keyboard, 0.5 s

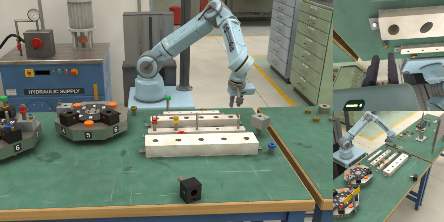R 271 582 1402, -5 97 25, -98 0 -22, 21. Base. Camera 655, 0 40 92, 100 0 0

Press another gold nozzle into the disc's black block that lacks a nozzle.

> a2 f21 w6
